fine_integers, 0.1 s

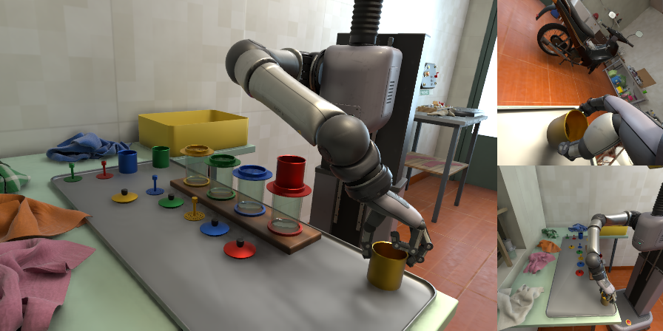R 408 211 53, 0 0 -100, -48 88 0, 50, tips 12 7 105, 20 70 105, 5 69 105, -8 34 55. Base. Camera 910 288 327, -78 -55 -30, -59 81 6
40801,21070,5285,-7778,30433,5,4996,1243,677,10461,1956,6991,10524,525,6875,10530,-821,3416,5497,0,0,0

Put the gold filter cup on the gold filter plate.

40789,21046,4870,-7783,30426,2,4472,1291,866,10467,1959,6856,10515,508,6674,10520,-822,3415,5442,-13,7,0
